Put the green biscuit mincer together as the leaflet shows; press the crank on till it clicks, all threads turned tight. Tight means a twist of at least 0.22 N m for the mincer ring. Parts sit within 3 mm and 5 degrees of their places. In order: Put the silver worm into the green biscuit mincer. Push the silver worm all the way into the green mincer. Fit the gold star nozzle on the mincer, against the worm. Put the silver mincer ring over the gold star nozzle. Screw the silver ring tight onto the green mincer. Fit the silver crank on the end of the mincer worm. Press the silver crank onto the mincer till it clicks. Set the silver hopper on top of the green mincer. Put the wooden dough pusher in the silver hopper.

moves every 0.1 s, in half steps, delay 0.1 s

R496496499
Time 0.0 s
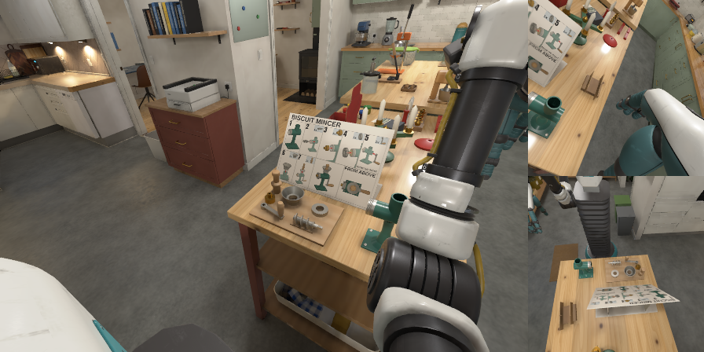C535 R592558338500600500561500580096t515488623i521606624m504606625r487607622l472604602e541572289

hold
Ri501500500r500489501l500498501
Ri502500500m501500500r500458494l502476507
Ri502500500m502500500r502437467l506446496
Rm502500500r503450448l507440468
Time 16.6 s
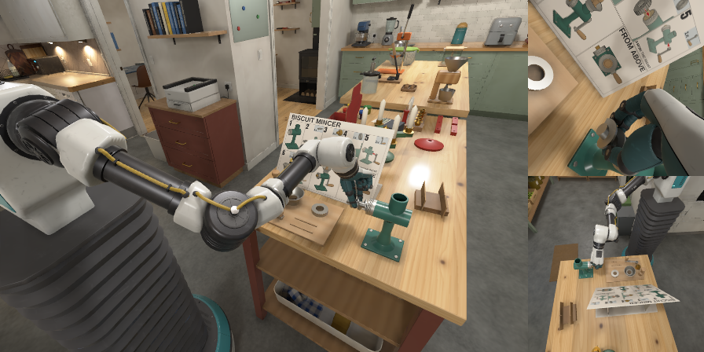C535 R562625388523593473552512585013t516532624i524562625m507559626r490543556l478542551e477580330

R505494494
R505496494
R505496494
R507494493
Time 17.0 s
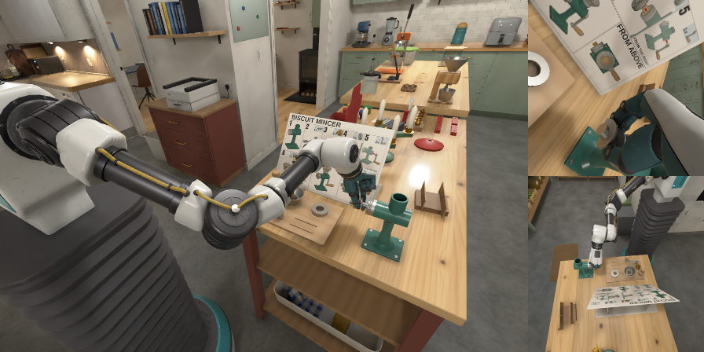C535 R564625387523593473552512585013t516532624i524562625m507559626r490543556l478542551e477580331

R508494494
R507494495
R505496494
hold
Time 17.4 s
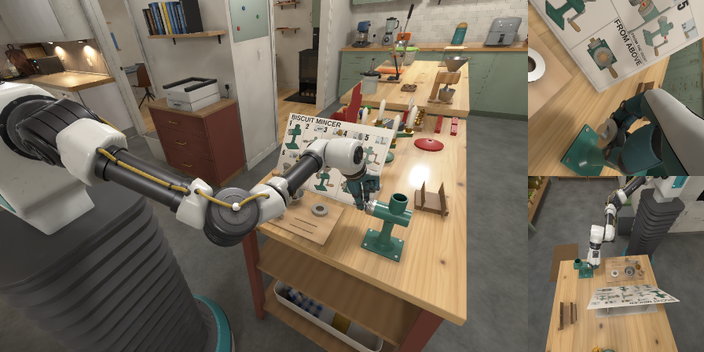C535 R566625386523593473552512585013t516532624i524562625m507559626r490543556l478542551e478580333

hold
hold
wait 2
R497492497
hold
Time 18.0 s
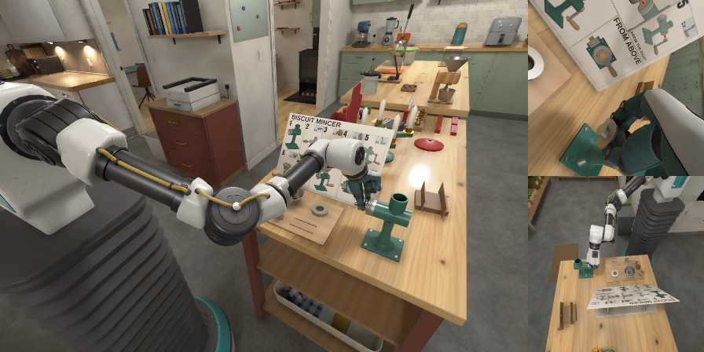C535 R567625385523593473552512585013t516532624i524562625m507559626r490543556l478542551e478580333

hold
R497496500t499517494i499497499m499488494
R497496500500500500500t499508498i500499500m499494498
Rt500499500i500501500m500501500
R496494499t500497500i500503500m500502500
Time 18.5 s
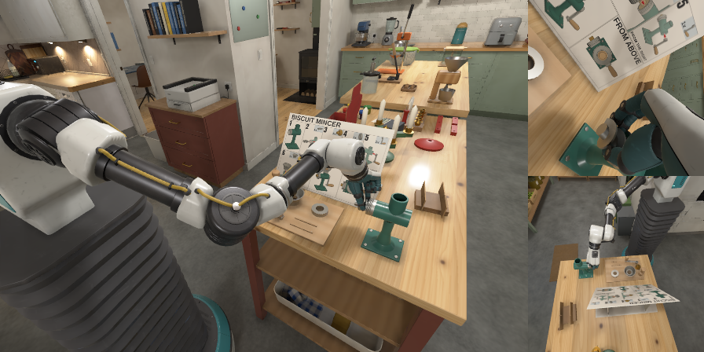C535 R567625385523593473552512585014t516532624i524562625m507560626r490543556l478542551e478579333

Rt500496500i500505500m500504500
Rt500488500i500514500m500516499r500499502l500499501
Rt499484500i499522500m500523498r500498506l501498505
Ri500522500m499524498r500499504l500499504
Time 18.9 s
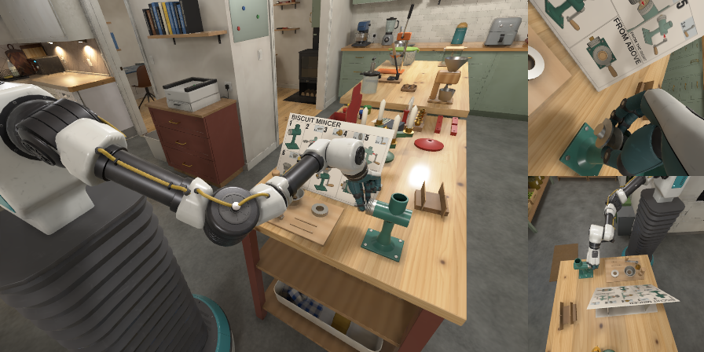C535 R567624385523593473552512585025t516526624i525568625m507563625r490543556l478541551e478579332

Ri499507500m499522499r500497504l500499503
Rt500498500i500496500m499506500r500498504l500500502
Rm500496502
Rm500492502l501500502
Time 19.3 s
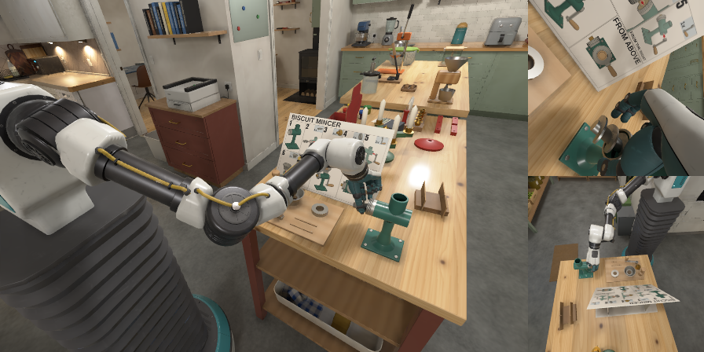C535 R567624385523593473552512585058t515513624i524584625m506589623r490540562l478540556e478579332

R493496502r500500502
Rl500500502
Rr500501501l500500502
hold
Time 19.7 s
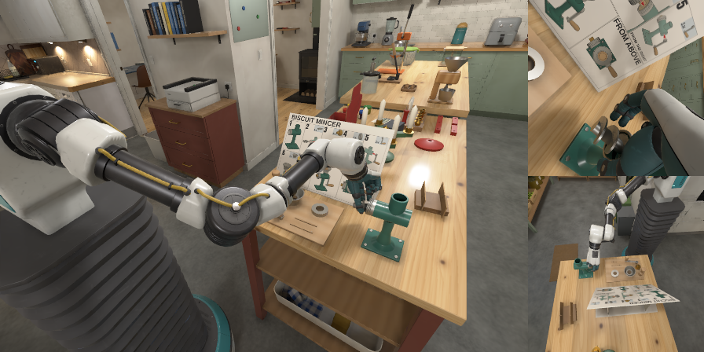C535 R567624385523593473552512585052t515513624i524581625m506581625r490539565l479540558e478579332

hold
R494496500
R493496502
R489490506494502492500
R484486512487506481500
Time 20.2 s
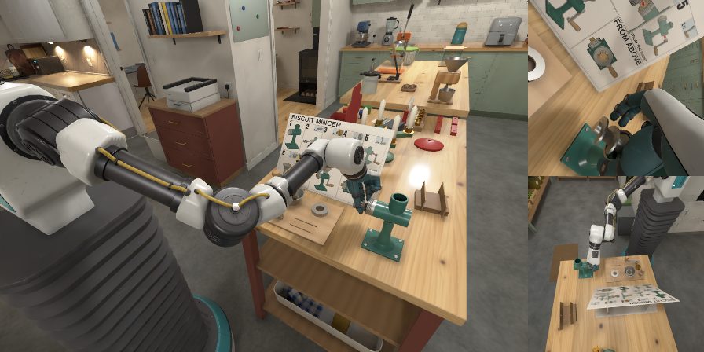C535 R566624386523593473552512585052t515513624i524581625m506581625r490540566l478540559e478579332

R478486518486510474500
R476490524483510471500
R477496525481510470500
R482502527482510469500
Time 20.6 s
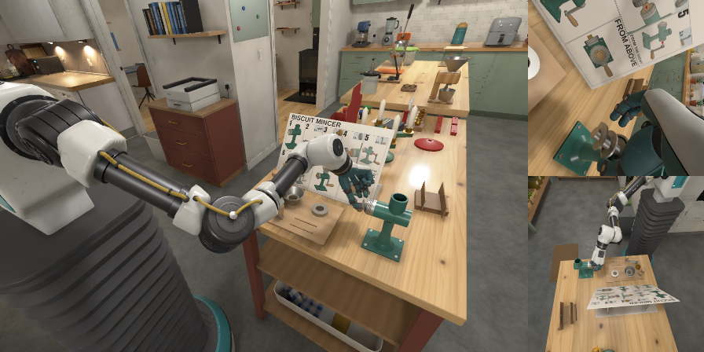C535 R563622389536585462559511580052t515513624i524581625m506581625r490540566l478540559e474586334

R486506525484510470500
R490510526481510470500
R496512523481512470500
R500512521482512469500
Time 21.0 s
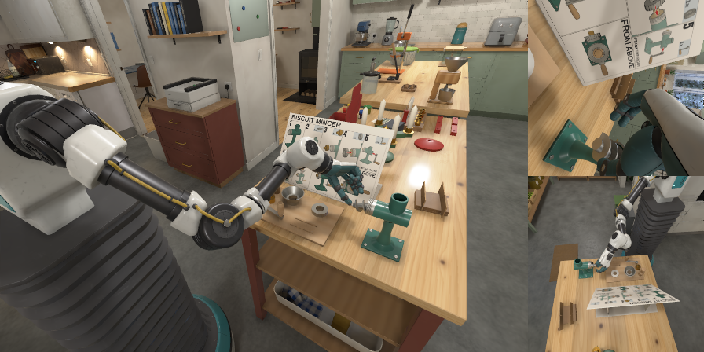C535 R561623394550570449567507574052t515513624i524581625m506581625r490540566l478540559e466598345

R508510515482510469500
R513508509483508471500
R517504502486506480500
R518500492
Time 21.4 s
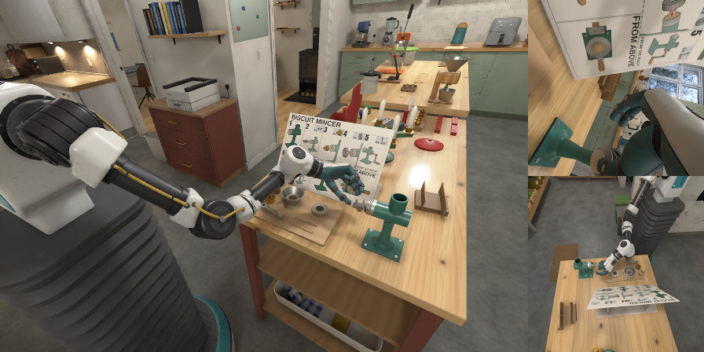C535 R563626397558551437573501568052t515513624i524581625m506581625r490540566l478540559e460603357

R519494485
R522492482
R523492480
R522494482
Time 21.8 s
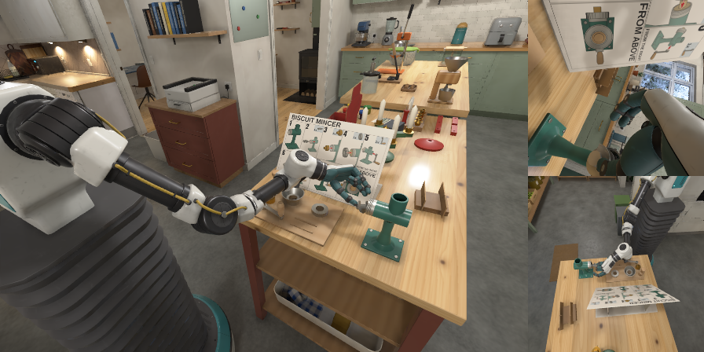C535 R568626395559547435574500567053t515513624i524581625m506581625r490540566l478540559e461602358

R527496478
R532498475t497507500
R535502469t495511500
R536506468t493515500
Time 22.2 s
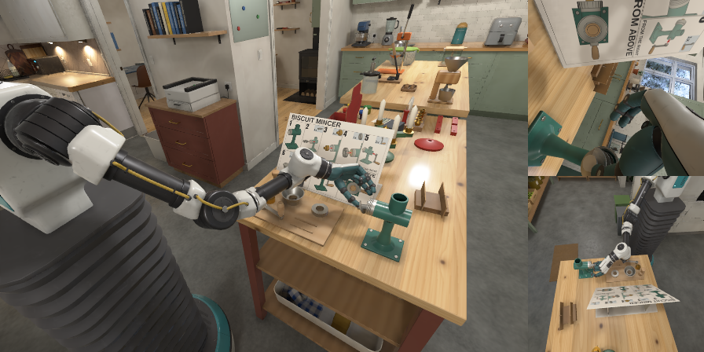C535 R571624394558548434575500566063t520503624i524581625m506581625r490540566l478540559e464599360

R539510465t492519500
R539516468t494522500
R539518468t494526499
R525508484t500521498
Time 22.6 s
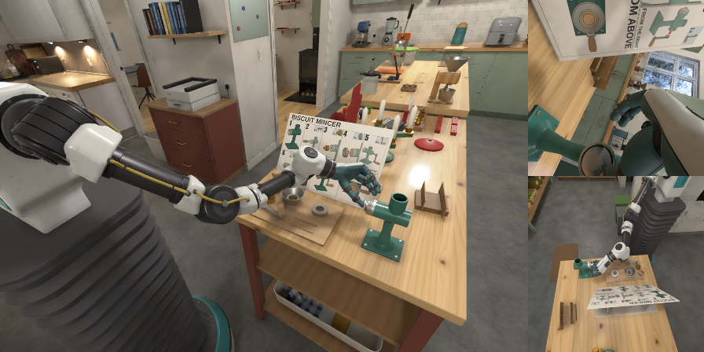C535 R574624390557547432576501565059t512507624i524581625m506581625r490540566l478540559e466597360

Rt503522499
Rt505525498
Rt506526498
R508500497t507526498
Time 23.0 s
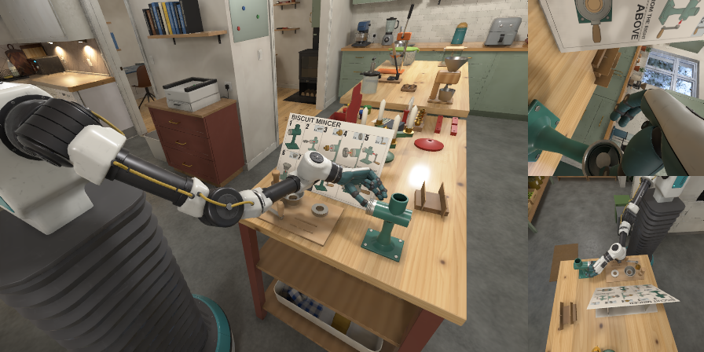C535 R577625388558547433576500565059t509507624i524581625m506581625r490540566l478540559e466597359

Rt507527497
R504502501t508529497
R499502504t508530496
R494502510t509530496
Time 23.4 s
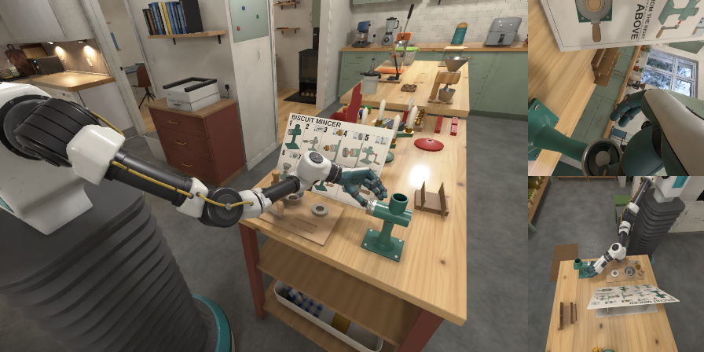C535 R576624387558546433576500566057t510508624i524581625m506581625r490540566l478540559e466597359

R488502516t510530495
R484502521t511529495
R482500524t513528495
R483500525t514527495
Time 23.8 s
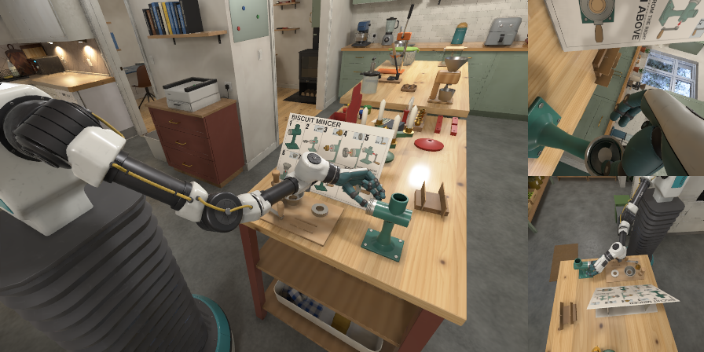C535 R575625387559546433575501566051t509514624i524581625m506581625r490540566l478540559e465598357

Rt515525495
Rt510517496
Rt497487503
Rt493478504
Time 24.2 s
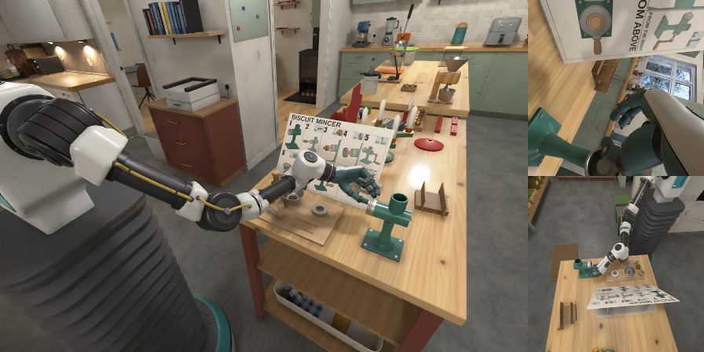C535 R573625392560547435574500567029t523537620i524581625m506581625r490540566l478540559e464599358

Rt493480503
R496494496
R496494496
R496494496
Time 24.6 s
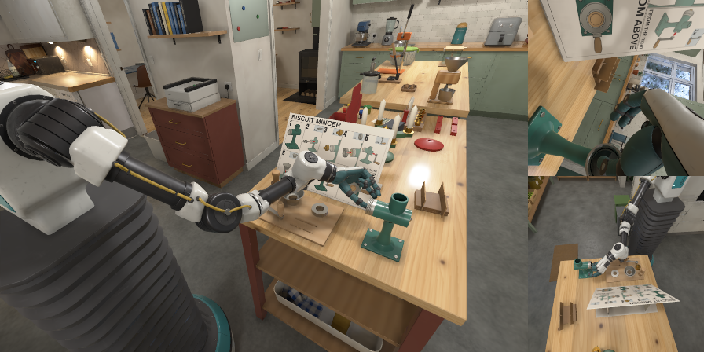C535 R573625391559547435574500567051t516515624i524581625m506581625r490540566l478540559e464599357

hold
hold
hold
R500498500
R503500503
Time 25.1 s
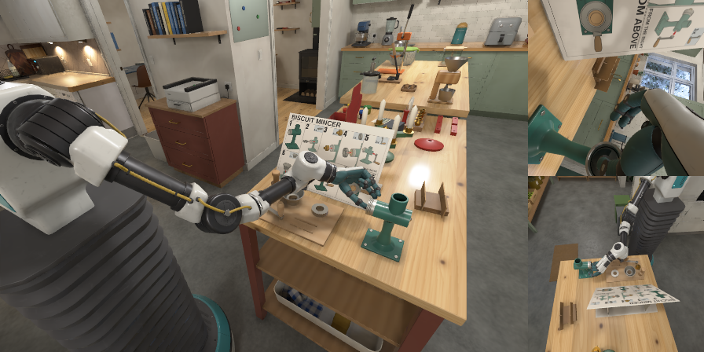C535 R573625390559547435574500567052t515514624i524581625m506581625r490540566l478540559e464599357

R505500507
R506498505
R506496500
R505496494
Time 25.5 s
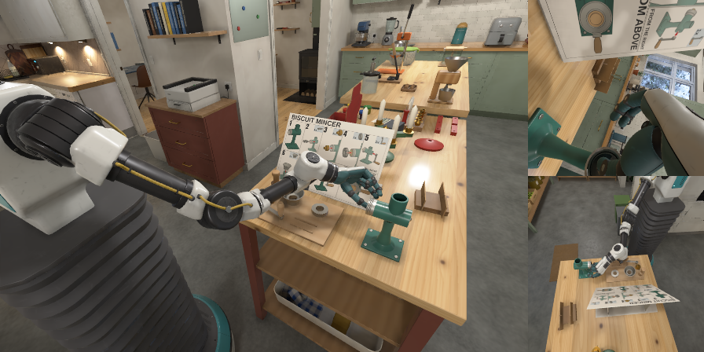C535 R575626391559547435574500567052t515514624i524581625m506581625r490540566l478540559e464599359

R507496493
R508496491
R508496491
R507496493
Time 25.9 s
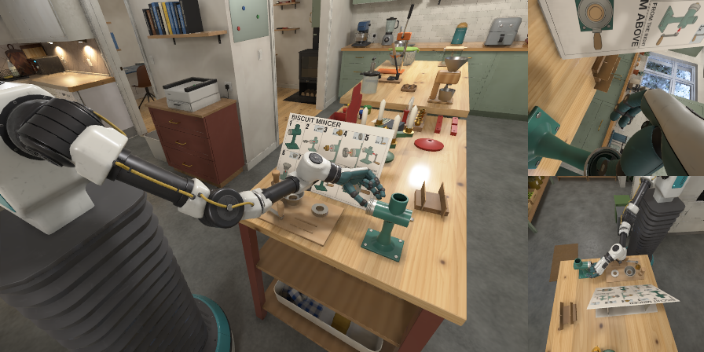C535 R577626390559547435574500567052t516514624i524581625m506581625r490540566l478540559e465598359

R507496493t499500500
R505496494
hold
R496496499
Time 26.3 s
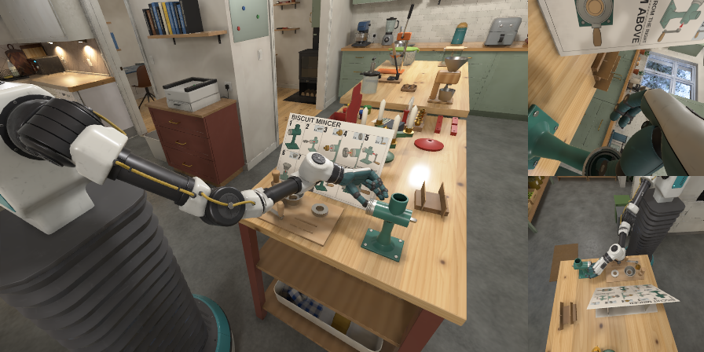C535 R578626389559547435574500567053t516513624i524581625m506581625r490540566l478540559e466597360

hold
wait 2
Rt498500501
hold
R493494502
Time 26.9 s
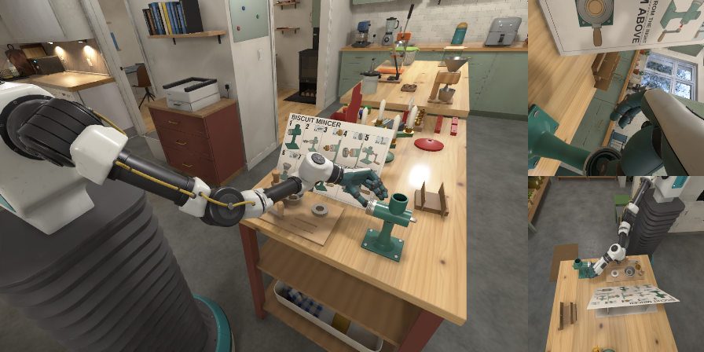C535 R578626389559547435574500567052t515513624i524581625m506581625r490540566l478540559e466597360

R483492507
R469492518t500504499i500495500m500495500
R452492527t501504499
R439490536503502500500t501505499i500495500m500495500
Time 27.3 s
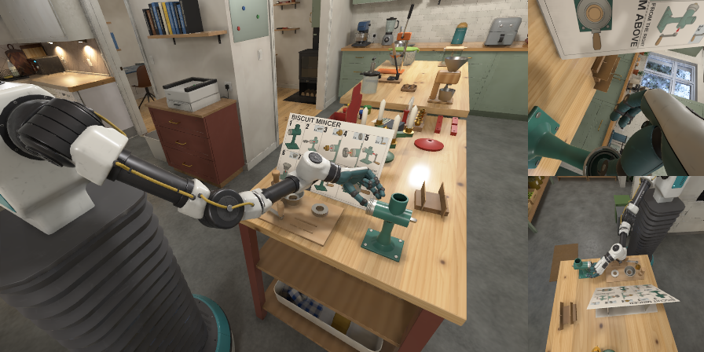C535 R575625391559547435574500567051t514514625i524580625m506579625r490540566l478540559e465598359

R422488546509504502500t501504500i500496500m500496500
R412488551515506508500t501503500i499499500m500498500
R408490547522510511500t500501500i500499500m500499500
R411490544528512514500t500505499i500498500m500497499
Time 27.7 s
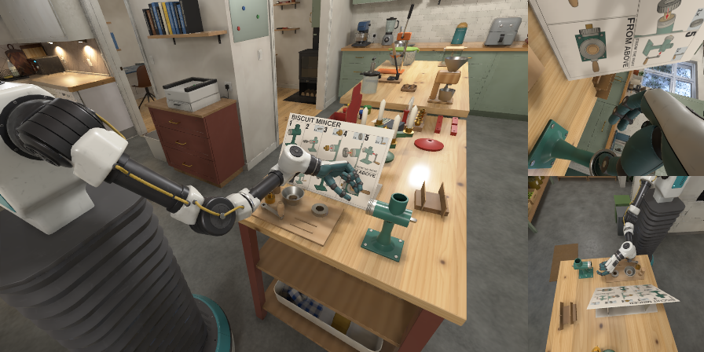C535 R560624400557552437575498566039t515519624i524574625m506574625r490540566l478540559e458604359

R416492538531514517500t500501500i500499500m500499500
R421492532531514517500t500505499i500498500m500497499
R424490529531514517500t500498501i500500501m500501501
R425492530529514518500
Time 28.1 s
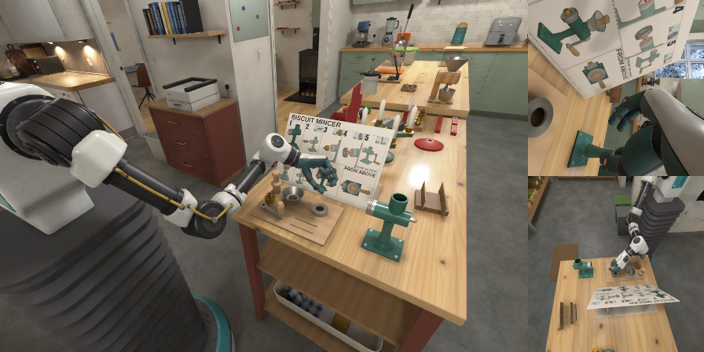C535 R542624409545571445582493557035t515522624i524573625m506572625r490540566l478540559e452608362

R427492529529514518500
R428492527531514517500
R427494526531514517500
R428496527529512518500
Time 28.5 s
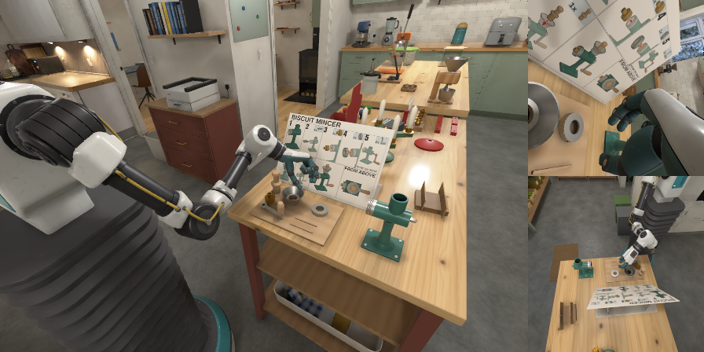C535 R526623416530586460588491547038t515520625i524573626m506573626r490540566l478540559e446611364

R428496527529512518500
R428500527529512518500
R430504528529514518500
R431512530529512518500
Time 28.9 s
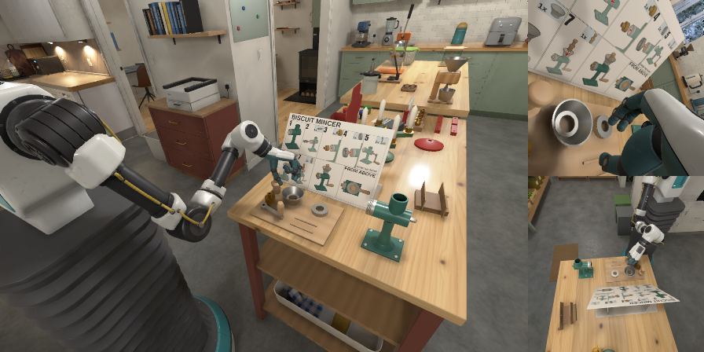C535 R510624422516596478593493537038t515520625i524573626m506573626r490540566l478540559e439614365

R437524532528510517500
R447538530522508514500
R468542525515506508500
R483540517509502505500
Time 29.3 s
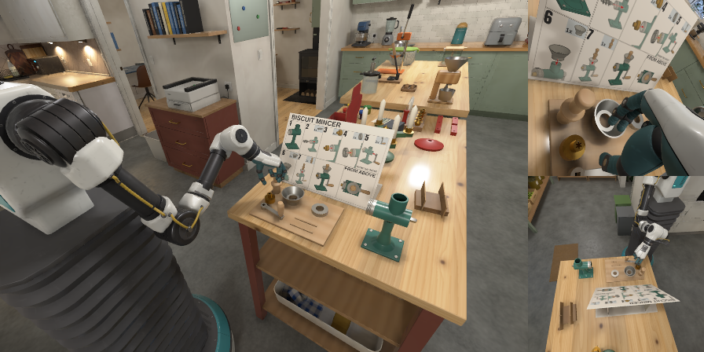C535 R497629429503600496596498529038t515520625i524573626m506573626r490540566l478540559e430617366

R492534509
R497524503
R497512500
hold
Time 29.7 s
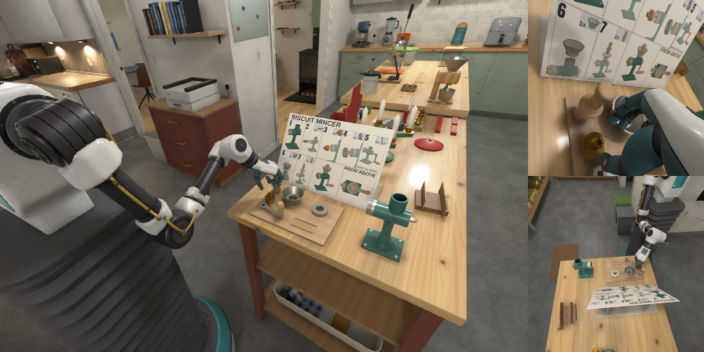C535 R495637432501600500596499528038t515520625i524573626m506573626r490540566l478540559e427619365

R497496500
hold
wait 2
R500498503
R500498506
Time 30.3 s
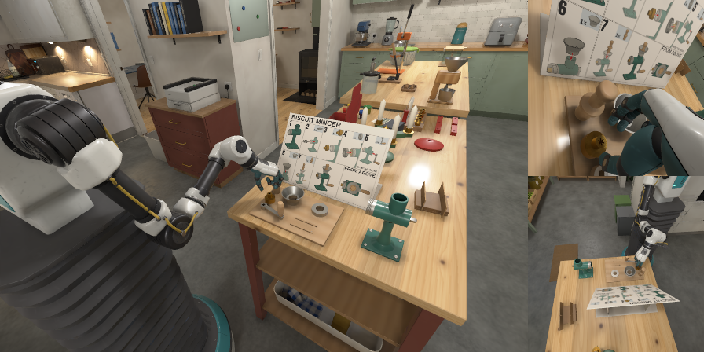C535 R495638432501600500596499528038t515520625i524573626m506573626r490540566l478540559e427619364

R500498506
hold
hold
hold
R496510496500502500500
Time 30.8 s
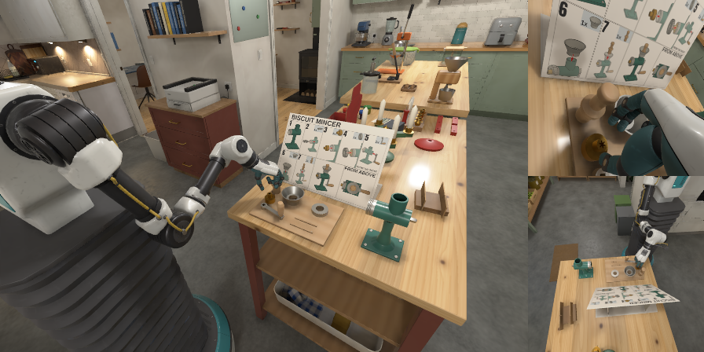C535 R495638433501600500596499528038t515520625i524573626m506573626r490540566l478540559e427618365

R494524495
R496530496
R497524500500500500500t500508500i500492500m500493500
R497522500t500514500i500486500m500487500
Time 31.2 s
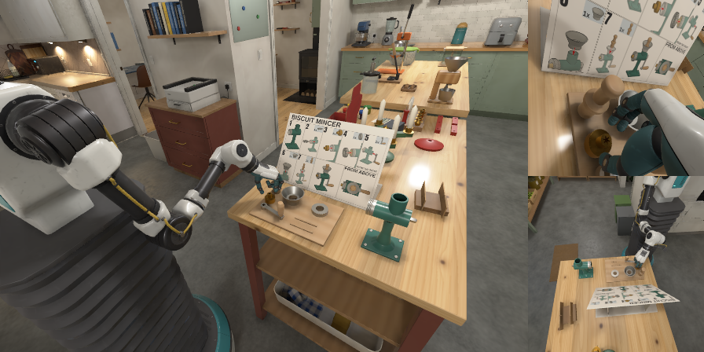C535 R495642432501600500596499527038t515520625i524573626m506573626r490540566l478540559e426619364

R497518500t500513499i500486499m500487499
R499514499t500506499m500494499
R499510499t500504500i500498500m500499500
R497506500t501504499i499497499m500498499
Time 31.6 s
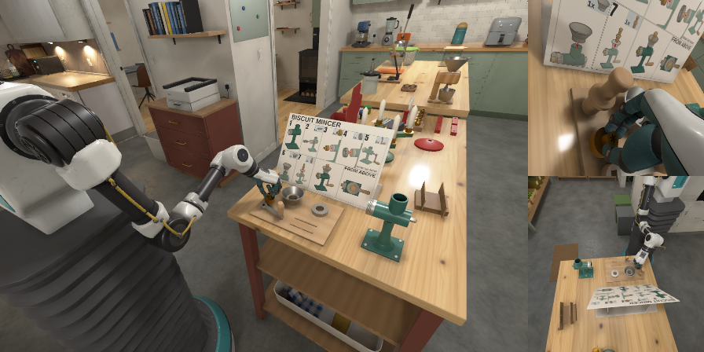C535 R495647432500600500596500527013t515532624i524559626m506560625r490540566l478540559e425619363

Rt501510497i499495498m500496498r500500497l501500498
Ri499494498m500495498
Rt501510497m500494498r500500497l501500497
Rr500500497
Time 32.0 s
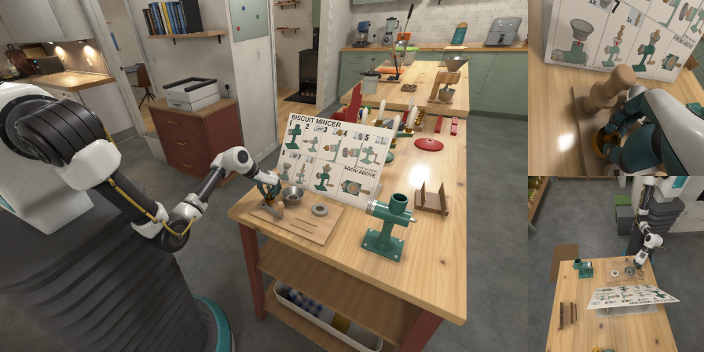C535 R495648432500600500596500527011t515533624i524559625m506560625r490540563l479540557e424619363

Rl500500498
Rr500500497l500500498
hold
Rt501511497i498494498r500501497l500501498
Rl500501498
Rr500501498l500501498
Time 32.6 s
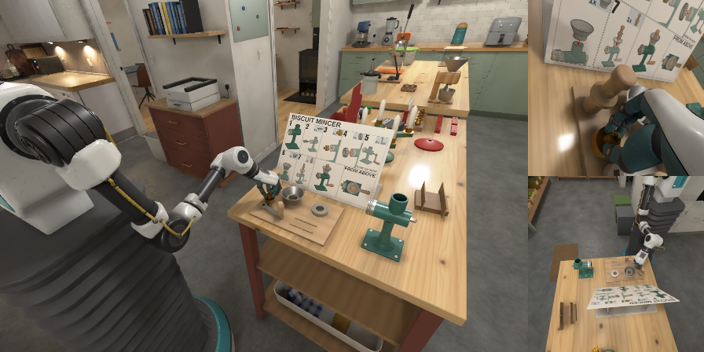C535 R495648432500600500596500527011t515533624i524558625m506559625r490541559l479540553e424619363

R499496499r500501498l500501498
R499490499
R499480499
R497464500r499501499
R499452499499500499500
